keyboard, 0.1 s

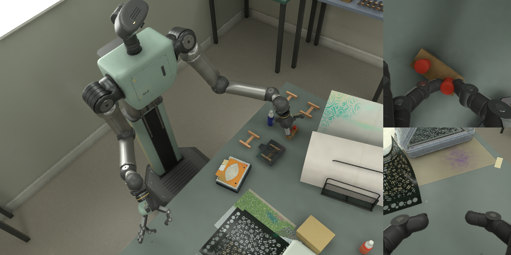R -334 1333 466, 42 57 -71, -86 0 -51, 43, tips 0 -32 129, 23 99 133, 0 29 130, -23 102 129. L 314 1468 1009, 26 96 -5, -19 0 -98, 9, tips 0 15 144, 23 -84 143, 0 -12 146, -23 -84 143. Base. Camera 2293, -12 80 59, 99 15 0

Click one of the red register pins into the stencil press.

R> x1 L> a1 r15 s1 x9
